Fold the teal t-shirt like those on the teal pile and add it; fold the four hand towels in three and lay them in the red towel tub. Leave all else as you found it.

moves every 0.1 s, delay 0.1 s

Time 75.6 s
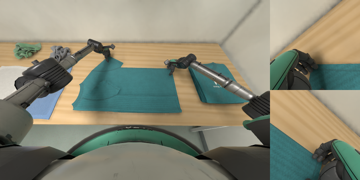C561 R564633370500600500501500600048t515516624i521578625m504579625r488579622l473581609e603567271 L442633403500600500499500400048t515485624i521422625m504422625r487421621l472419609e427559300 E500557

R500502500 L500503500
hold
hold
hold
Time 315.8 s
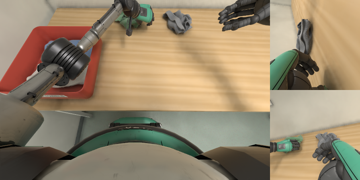C568 R574547334419557515518500598055t515512624i521582625m504582626r487583622l472585610e625515219 L513593400500574567400500500032t515477624i521430625m504429626r488429622l472427609e447555298 E500557

L497505505502498498500
L498505507502497498500
L499506508502497498500
L500504510502498498500
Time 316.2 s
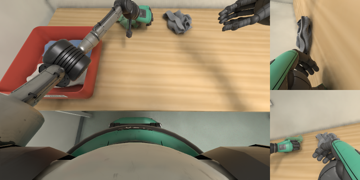C568 R574547334419557515518500598055t515512624i521582625m504582626r487583622l472585610e625515219 L512595402500573568400502498032t515477624i521430625m504429626r488429622l472427609e448556298 E500557

L500503510502498498500
L500502510502498498500e509489503
L500502508e508488503
L500500506501499499500
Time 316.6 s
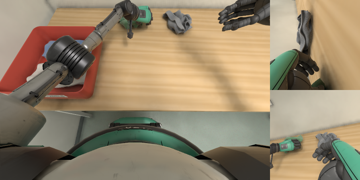C568 R574547334419557515518500598055t515512624i521582625m504582626r487583622l472585610e625515219 L512596406500571570400505495032t515477624i521430625m504429626r488429622l472427609e452553299 E500557

hold
hold
hold
hold
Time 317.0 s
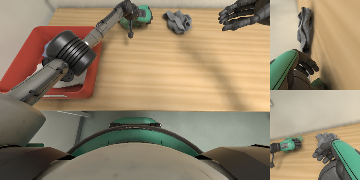C568 R574547334419557515518500598055t515512624i521582625m504582626r487583622l472585610e625515219 L512596408500571571400506494032t515477624i521430625m504429626r488429622l472427609e454550299 E500557

L498499500t500495500i500505500m500506500r500505500l500505500
L497498500
L497498500t500495500i500505500m500506500r500505500l500505500
L497499500t500495500i500505500m500506500r500505500l500505500e494498502
L497500499t500496500i500505500m500506500r500505500l500505500e493497502
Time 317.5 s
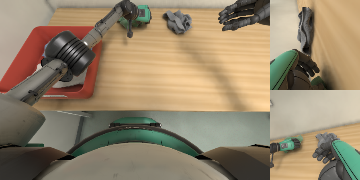C568 R574547334419557515518500598055t515512624i521582625m504582626r487583622l472585610e625515219 L511596408500571571400506494021t515472624i521435625m504436626r488434622l472432609e452550300 E500557

L497500499t500496500i500505500m500506500r500505500l500505500e494498501
L497499500t500496500i500506500m500506500r500505500l500505500e495500501
L497500500t500495500i500506500m500506500r500505500l500504500e495500501
L497500500t500495500i500506500m500506500r500505500l500504500e496500501
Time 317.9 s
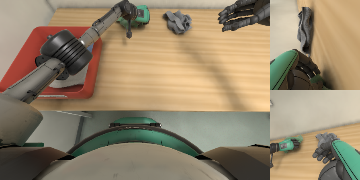C568 R574547334419557515518500598055t515512624i521582625m504582626r487583622l472585610e625515220 L510596408500571571400506494009t515467625i521442626m504443626r488441622l472439609e450550300 E500557

L497499500t499495500i500506500m500506500r500505500l500505500
L497499499t499495500i500506500m500506500r500505500
L497500499t500494500i500507499m500506499r500505500l501505500
Lt500492499i500506498r500506500l501505500
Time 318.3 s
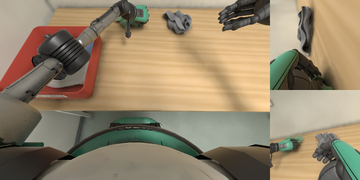C568 R574547334419557515518500598055t515512624i521582625m504582626r487583622l472585610e625515220 L508596408500571571400506494001t515464626i521448626m504449627r488447622l472444609e448550300 E500557

Lt500492498r500506500l500507500
Lt501486495i499508497m501506497l500505500
Lt501481493i498511496m501508496
Lt501480493
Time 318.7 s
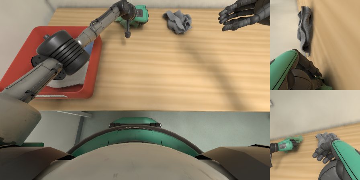C568 R574547334419557515518500598055t515512624i521582625m504582626r487583622l472585610e625515219 L508596408500571571400506494000t515464626i522449626m504449627r488453622l472451609e448550300 E500557

hold
hold
L500496499
L500493497
